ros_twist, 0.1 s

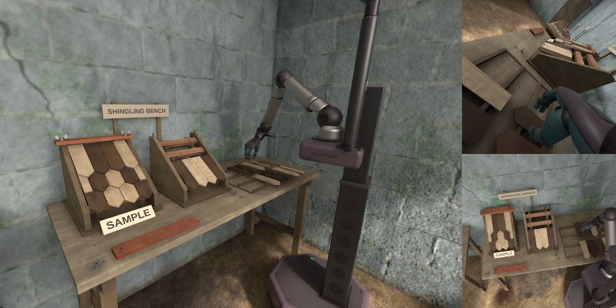R 531 -91 880, 15 -2 -99, 17 98 1, 36, tips 15 21 125, 24 72 125, 6 73 125, -10 40 66, -21 39 60. Base. Camera -170 1168 1264, 55 -80 -25, -82 -57 4

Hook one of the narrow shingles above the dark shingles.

twist: {linear: {x: 0.014, y: -0.233, z: -0.057}, angular: {x: 0.05, y: 0.22, z: -0.09}}
gripper: {position: 0.036}
thumb: {thumb_x: 0.000, thumb_y: 0.000, thumb_z: 0.000}
index: {index_x: 0.000, index_y: 0.000, index_z: 0.000}
middle: {middle_x: 0.000, middle_y: 0.000, middle_z: 0.000}
ring: {ring_x: 0.000, ring_y: 0.000, ring_z: 0.000}
little: {little_x: 0.000, little_y: 0.000, little_z: 0.000}
cmd_vel: {linear: {x: 0.000, y: 0.000}, angular: {z: 0.00}}
